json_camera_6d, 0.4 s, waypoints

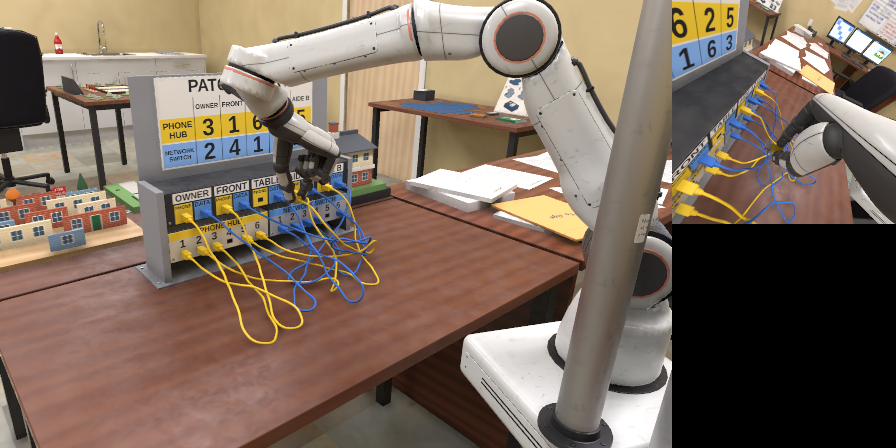R -78 -64 1063, -13 86 49, 79 -22 58, 0, tips 22 50 177, 24 79 178, 9 64 88, -14 61 79, -31 59 72. Base. Camera 508, 2 -93 -36
{"arm": {"position": [-0.078, -0.064, 1.063], "rotation": [-0.605, -0.461, 0.650, 0.786, -0.217, 0.578], "gripper": 0.000, "thumb": [0.022, 0.050, 0.177], "index": [0.024, 0.079, 0.178], "middle": [0.009, 0.064, 0.088], "ring": [-0.014, 0.061, 0.079], "little": [-0.031, 0.059, 0.072]}, "base": [0.000, 0.000, 0.000]}

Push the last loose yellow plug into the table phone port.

{"arm": {"position": [-0.095, -0.052, 1.075], "rotation": [-0.622, -0.461, 0.633, 0.770, -0.211, 0.602], "gripper": 0.000, "thumb": [0.028, 0.085, 0.162], "index": [0.030, 0.044, 0.161], "middle": [0.009, 0.064, 0.088], "ring": [-0.015, 0.061, 0.079], "little": [-0.030, 0.058, 0.073]}, "base": [0.000, 0.000, 0.000]}
